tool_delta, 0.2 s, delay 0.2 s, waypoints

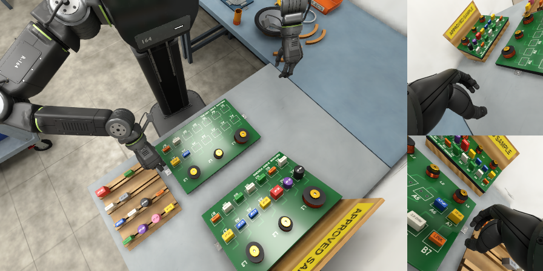R -175 647 148, 0 100 0, 61 0 -79, 25, tips 13 21 104, 20 58 105, 5 58 105, -9 34 54, -18 33 48. L 271 549 465, -1 100 0, -25 0 97, 39, tips 12 -14 105, 20 -65 106, 5 -65 105, -8 -33 56, -18 -32 50. Base. Camera 702, -2 94 35, 100 2 0

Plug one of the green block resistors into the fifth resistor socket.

R426474501500500499501t500500500i500500500m501500500r500500501l500500500 L500500500500500500501t500500500i500500500m500499500l500500500 B500500500
